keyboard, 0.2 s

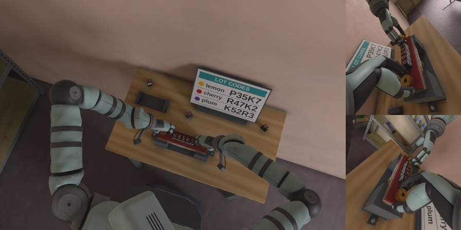R 112 1297 263, 1 100 0, -85 1 52, 33, tips 12 16 105, 20 62 105, 6 62 105. L -54 1293 322, 0 100 -1, -100 0 -7, 33, tips 13 -16 105, 20 -62 106, 5 -62 105. Base. Camera 2256, -1 96 29, 100 1 0

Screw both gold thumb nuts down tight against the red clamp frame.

R> w1 q22 x1 L> d1 q22 x1
